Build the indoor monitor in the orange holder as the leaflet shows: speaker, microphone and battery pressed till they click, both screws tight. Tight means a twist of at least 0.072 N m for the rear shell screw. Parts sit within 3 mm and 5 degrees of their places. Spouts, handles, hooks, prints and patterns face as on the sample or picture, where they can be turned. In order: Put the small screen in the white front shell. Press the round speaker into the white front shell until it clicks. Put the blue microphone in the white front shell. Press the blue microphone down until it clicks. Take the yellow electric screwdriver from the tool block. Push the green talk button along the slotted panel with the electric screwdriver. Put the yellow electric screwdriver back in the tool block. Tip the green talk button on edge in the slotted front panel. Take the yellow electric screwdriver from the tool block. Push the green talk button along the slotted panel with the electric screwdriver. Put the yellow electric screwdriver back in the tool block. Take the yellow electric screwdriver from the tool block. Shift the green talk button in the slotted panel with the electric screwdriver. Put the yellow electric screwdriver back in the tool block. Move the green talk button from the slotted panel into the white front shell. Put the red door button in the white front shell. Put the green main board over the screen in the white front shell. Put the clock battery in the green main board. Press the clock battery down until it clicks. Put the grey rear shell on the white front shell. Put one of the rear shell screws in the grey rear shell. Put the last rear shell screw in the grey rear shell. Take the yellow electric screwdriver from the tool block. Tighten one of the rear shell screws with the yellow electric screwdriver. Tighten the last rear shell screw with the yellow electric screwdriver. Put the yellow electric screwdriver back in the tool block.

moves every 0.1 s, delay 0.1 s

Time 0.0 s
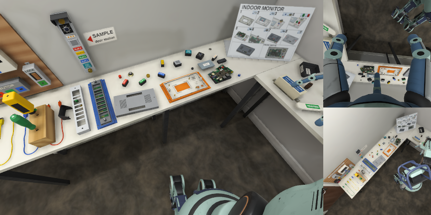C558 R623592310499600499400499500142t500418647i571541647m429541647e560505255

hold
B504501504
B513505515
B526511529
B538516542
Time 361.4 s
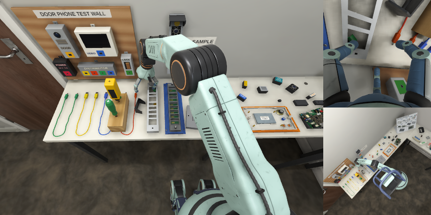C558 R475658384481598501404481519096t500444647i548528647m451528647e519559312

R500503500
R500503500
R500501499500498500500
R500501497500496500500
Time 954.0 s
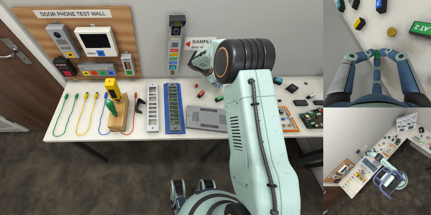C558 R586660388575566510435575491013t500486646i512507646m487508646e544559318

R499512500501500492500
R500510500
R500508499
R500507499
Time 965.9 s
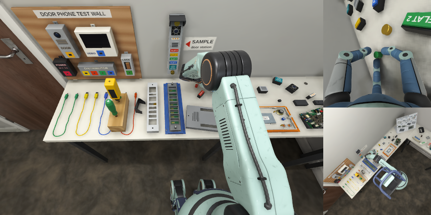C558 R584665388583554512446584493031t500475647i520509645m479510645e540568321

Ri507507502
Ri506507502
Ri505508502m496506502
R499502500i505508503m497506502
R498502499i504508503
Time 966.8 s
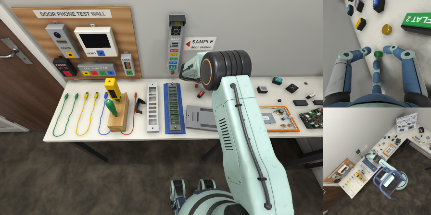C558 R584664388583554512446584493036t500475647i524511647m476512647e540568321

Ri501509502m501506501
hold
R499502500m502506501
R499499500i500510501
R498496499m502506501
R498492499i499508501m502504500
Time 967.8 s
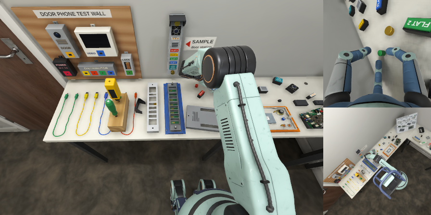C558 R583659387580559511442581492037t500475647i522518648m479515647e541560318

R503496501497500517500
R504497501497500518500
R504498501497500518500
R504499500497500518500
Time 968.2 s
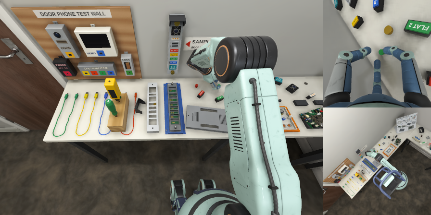C558 R583658387566574509427567490033t500475647i522513647m479513647e546554316

R504498501498500518500
R504498501498500519500
R504498501497500518500
R505499500497500518500
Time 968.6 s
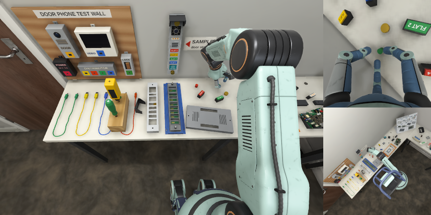C558 R584657388541591506410541488033t500475647i521513647m479513647e555550313

R504500500497500518500
R504499501497500518500
R504500501498500518500
R504500500498500516500
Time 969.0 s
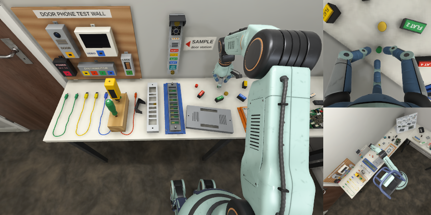C558 R586657388515599502402515487033t500475647i521513647m479513647e564551313

R503499500498499513500
R501499501499499507500
hold
hold
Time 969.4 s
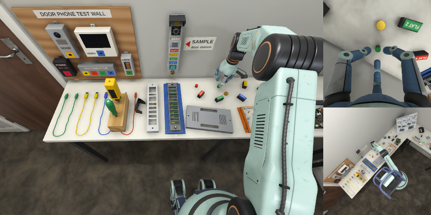C558 R586657388500600500401500486033t500475647i521513647m479513647e567553313

hold
hold
R500497499
R500493499
R499487499
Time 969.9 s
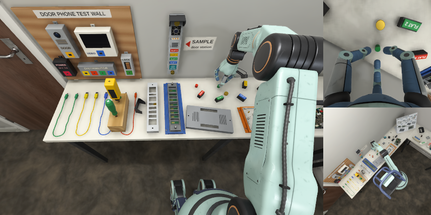C558 R586656388500600500401500486033t500475647i521513647m479513647e567553313

R499485498t500501500i499499500m501499500
R499498498t500504499i495497498m505497498
R499515499t500503500i497498500m502498500
R499518500t500503499i496498499m504497499
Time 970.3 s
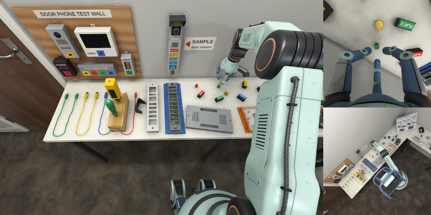C558 R586654387500600500401500486028t500478646i519511646m481511646e567550312

R500511500t500499500i501500500m499500500
Rt500500501i501500500m499500500
Rt500500501m499501501
hold
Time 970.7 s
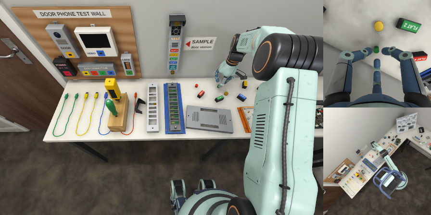C558 R585658387500600500401500486027t500479647i519510646m481511647e567553313

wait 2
R500504501
R500507502
R501510502
R501511502
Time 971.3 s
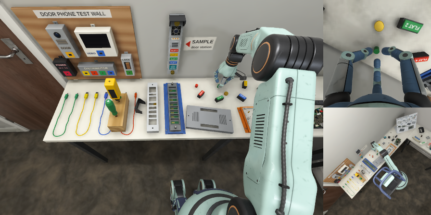C558 R586660388500600500401500486027t500479647i519510646m481511647e567555314

R500510501
R500507500
R500504500
hold
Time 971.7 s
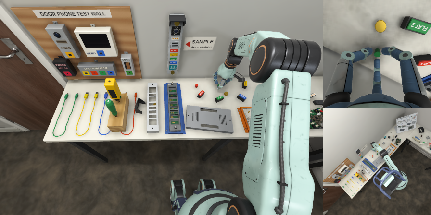C558 R586664388500600500401500486027t500479647i519510646m481511647e568557315

hold
Rt500506500i497498501m505497500
hold
Rt500506499i496498500m505497499
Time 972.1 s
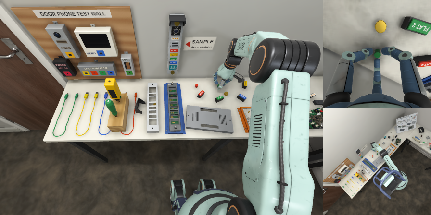C558 R586664388500600500401500486022t500482647i518510647m483510647e568557315

Rt500506500i495497500m505497500
Rt500505500i495497500m505497500
Rt500500499i497499500m500499500
Rt500503498i495498497m505497497
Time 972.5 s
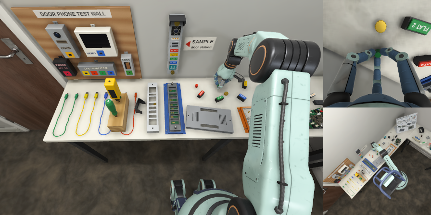C558 R586664388500600500401500486014t500486647i514508648m487508648e568557315

Rt500506496i492496495m508495495
Rm508496495
Ri494496496
Rt500505498
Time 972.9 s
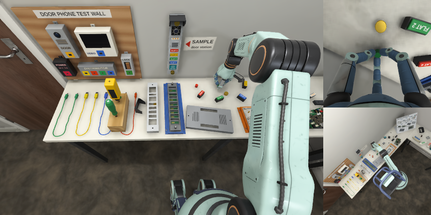C558 R586664388500600500401500486012t500487646i513507646m488507646e568557315

Ri493496497m507496497
hold
R500499500
R500495500
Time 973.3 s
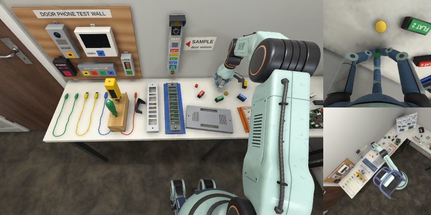C558 R586664388500600500401500486012t500487646i514507647m488507646e568557315

R500490499
R502480498500501500500
R505473495
R517476484500504501500
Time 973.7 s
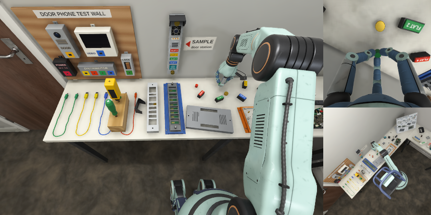C558 R587656387500600500401500487012t500487646i514507647m488507647e568552312

R529485473500507501500
R536493468500508500500
R538498466499508500500
R539500465499508500500
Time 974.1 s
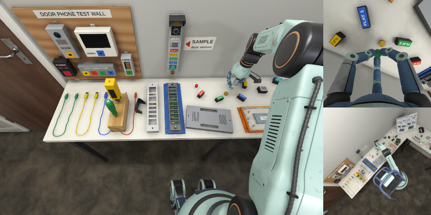C558 R599652376500600501400500497012t500487646i514507647m488507647e572544307

R539500465499508500500
R538500465500508499500
R538500465500508499500
R538500465499508500500
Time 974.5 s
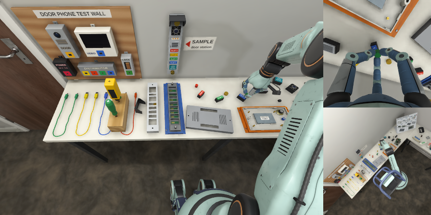C558 R617652358500600500401500511012t500487646i514507647m488507647e581537298

R538500466499508500500
R538500465500508500500
R539500464500508500500
R538500465499508499500
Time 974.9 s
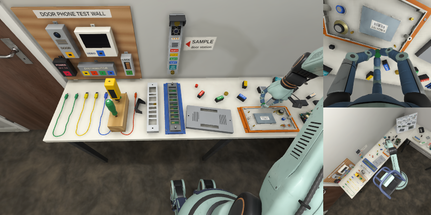C558 R632652344499600501402499521012t500487646i514507647m488507647e587535293

R538500466499508499500
R538501466500508500500
R536504467500508500500
R528513474499506499500
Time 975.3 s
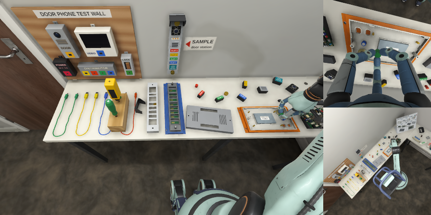C558 R650652328499600500406499534012t500487646i514507647m488507647e597535286

R517521484499504499500
R509519492
R503513498
R500506500
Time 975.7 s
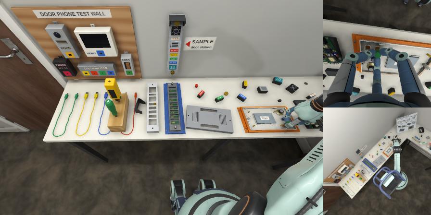C559 R655659323500600500407500538012t500487646i514507647m488507647e601538285

hold
hold
R500500500
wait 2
R500503500
R500505500
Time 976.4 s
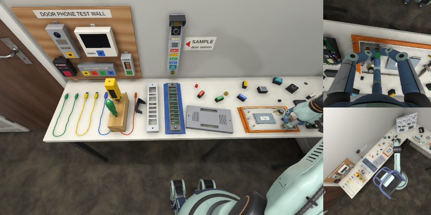C558 R655661323500600500407500538012t500487646i514507647m488507647e602539286

R500505501
R500504501
R500503500
hold
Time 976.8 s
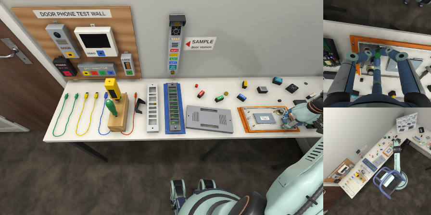C558 R655663323500600500407500538012t500487646i514507647m488507647e603540287

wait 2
Rt500502499i496498498m503498498
Rt500499500i499500500m501500500
Rt500498500i502501500m498501500
Rt500497500i503502500m498502500
hold
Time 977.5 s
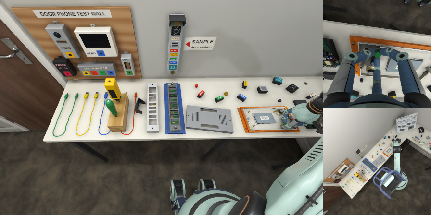C558 R655663323500600500407500538016t500485646i515508647m486508647e603540287

Ri501501500m499501500
Rt500499500i499500500
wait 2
R500495500
R500488500
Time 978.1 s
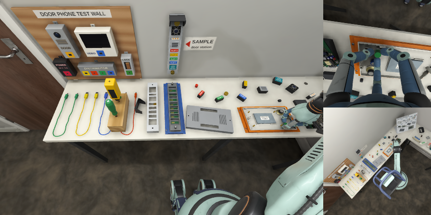C558 R655662323500600500407500538019t500483647i515509647m485509647e602540286

R497478501
R492473505t500496500i503502500m496502500
R478477513500498500500
R465487522500496501500
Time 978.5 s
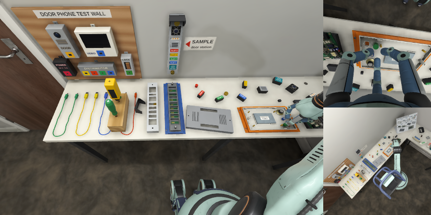C558 R650652326500600500407500537024t500480647i517510647m483510647e597534285

R457494527500495501500
R455498527500495500500
R455500527500495500500
R455500528500495501500
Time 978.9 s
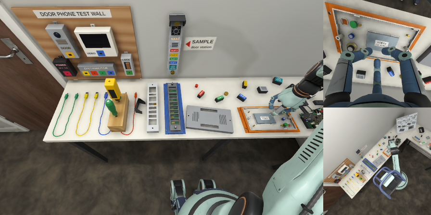C558 R631650338500600500404501529027t500479647i518511647m481511647e587531289

R454500528500495501500
R455500528501496500500
R456500528501496500500
R455500527500495501500
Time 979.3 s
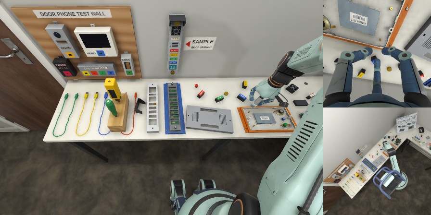C558 R612650350501600500403501523027t500479647i518511647m481511647e577531294

R454500528500495501500
R455500528500495501500
R454500528501495501500
R454500527501495500500
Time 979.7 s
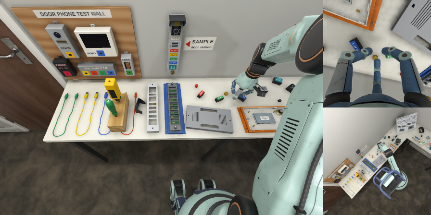C558 R592650362500600500401500515027t500479647i518511647m481511647e569533299

R455500528500495500500
R455500528500495501500
R455500527500495501500
R455500527501495501500
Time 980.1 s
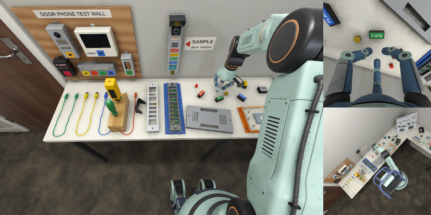C558 R573650375500600499400500508027t500479647i518511647m481511647e560538304

R455501528501495500500
R457503526500496500500
R465510521500496501500
R476517515501497501500
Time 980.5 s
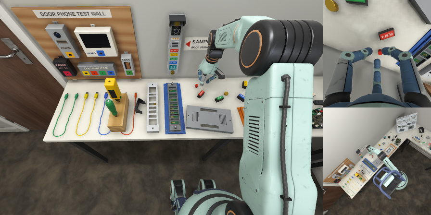C558 R556651385500600499400500502027t500479647i518511647m481511647e554543309

R488517508
R496513503
R499507500
hold
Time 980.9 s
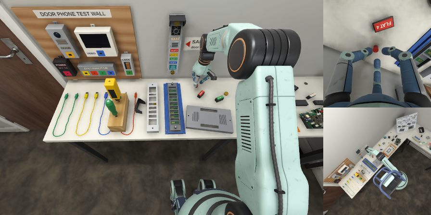C558 R551658388500600500400500500027t500479647i518511647m481511647e551550313

hold
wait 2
R502503501
R503506502
R502509502
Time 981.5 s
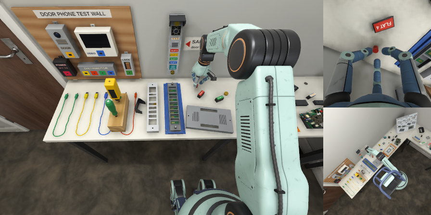C558 R552659388499600500400499500027t500479647i518511647m481511647e551550314

R501510502
R501510501
R501508500
R500504500
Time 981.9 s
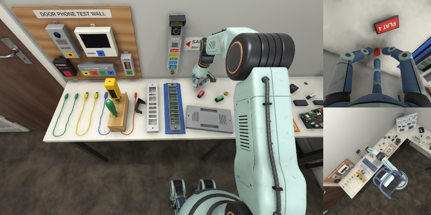C558 R552663389499600500400499500027t500479647i518511647m481511647e552554315

hold
Rt500505500i495497500m505497500
hold
Rt500505500i495497500m505497500
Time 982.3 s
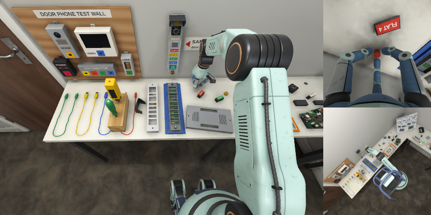C558 R552664389499600500400499500022t500481647i516510647m483510647e551554315

Rt500505500i495497500m505497500
Rt500505500i495497500m505497500
Rt500501500i498499499m502499499
Rt500504497i494496496m506496496
